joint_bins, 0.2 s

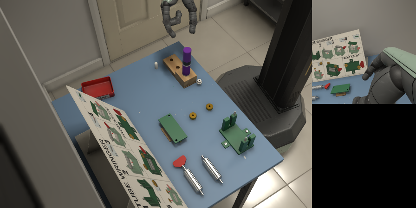R joints 10 -5 119 42 -72 17, 547 116 228, 9 76 -65, 99 -11 0, 28, tips 19 23 149, 20 88 150, 8 53 90, -13 48 80. Torso joints 832. Base. Camera 900 868 1036, -17 -53 -83, -93 37 -4

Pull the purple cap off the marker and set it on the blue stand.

149 130 108 155 121 98 62 128 128 128 128 128 128 128 128 128 128 128 128 128 128 128 128
